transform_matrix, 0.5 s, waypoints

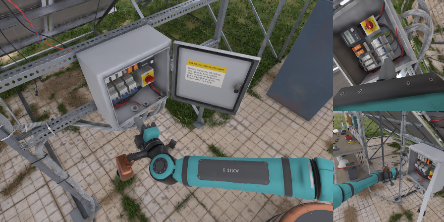R 382 934 974, 84 54 -8, -22 18 -96, 0. Camera -48 790 1593, 61 5 -79, 7 -100 -1
matrix: 0.504 -0.215 0.836 0.382 -0.820 0.185 0.542 0.934 -0.271 -0.959 -0.083 0.974; gripper: 0.000

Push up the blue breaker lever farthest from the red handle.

matrix: 0.705 -0.019 0.708 0.412 -0.708 0.019 0.706 0.980 -0.027 -1.000 -0.001 0.964
